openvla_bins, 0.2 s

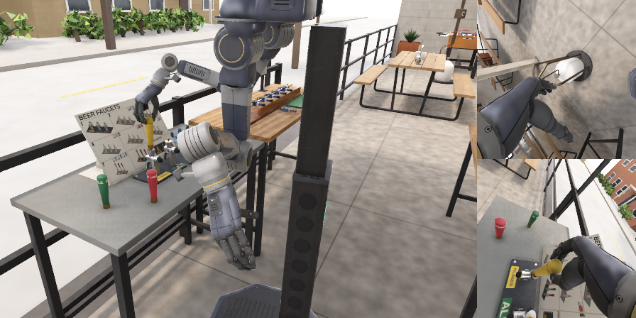R -354 -154 1363, -3 91 42, -78 24 -57, 24, tips 9 26 124, 25 64 125, 7 67 125, -9 40 58, -21 40 53. L 21 173 749, 67 55 50, 23 -80 56, 96, tips 15 12 123, 21 -106 124, 4 -106 125, -13 -107 122, -28 -104 102. Base. Camera 682, 3 -91 -42

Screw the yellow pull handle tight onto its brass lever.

128 128 128 128 128 129 26 129 121 130 128 132 129 128 131 129 127 129 127 128 128 127 128 128 128 128 128 128 255 128 128 128 128 128 128 128 128 128 128 128 128 128 128 128 128 128 128
